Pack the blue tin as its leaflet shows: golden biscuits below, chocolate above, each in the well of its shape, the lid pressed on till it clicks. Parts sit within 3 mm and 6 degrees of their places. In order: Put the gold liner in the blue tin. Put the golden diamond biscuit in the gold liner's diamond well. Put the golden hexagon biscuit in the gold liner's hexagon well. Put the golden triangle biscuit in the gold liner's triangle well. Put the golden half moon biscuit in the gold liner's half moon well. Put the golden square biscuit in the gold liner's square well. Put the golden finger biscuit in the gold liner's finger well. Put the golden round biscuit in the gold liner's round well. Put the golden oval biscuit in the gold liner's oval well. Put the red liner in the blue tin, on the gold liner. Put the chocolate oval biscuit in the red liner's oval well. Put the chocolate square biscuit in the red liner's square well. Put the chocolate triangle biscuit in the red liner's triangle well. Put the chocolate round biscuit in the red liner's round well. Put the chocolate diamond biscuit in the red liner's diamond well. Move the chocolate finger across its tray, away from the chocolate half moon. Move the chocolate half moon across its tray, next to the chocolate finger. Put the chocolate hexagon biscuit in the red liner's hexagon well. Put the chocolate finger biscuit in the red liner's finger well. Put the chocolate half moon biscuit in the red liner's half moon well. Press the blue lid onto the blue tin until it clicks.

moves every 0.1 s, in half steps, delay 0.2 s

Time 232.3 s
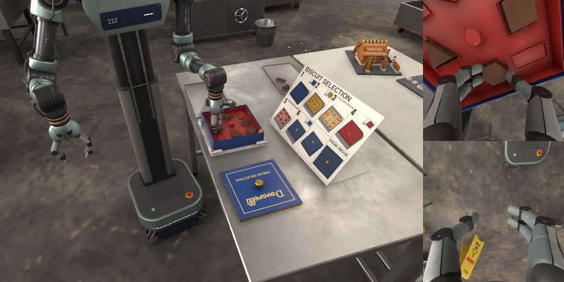C541 R378672428500600500589500545050t500466645i512533646m488533646e334633491 L499697497500600500476500403038t500529646i512474647m488474647e462642567

Lm500497500
Lt500501500m500497500
Lt500503500i500496500m500494500
L501496502m500494500
L500488500t500502500
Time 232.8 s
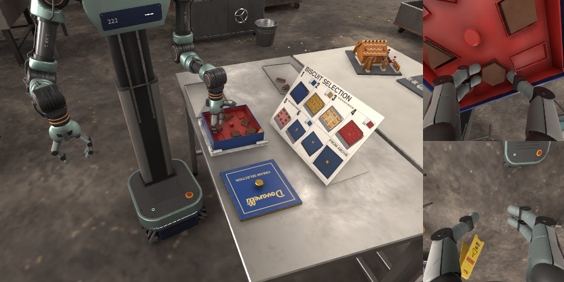C541 R378672427500600500589500545050t500466645i512533646m488533646e334633491 L499697497500600500476500403046t500532646i512470647m488470647e462642568

L500468500m500495500
L502446506m500499500
L511444528m500501500
L524452553500504500500m500502500
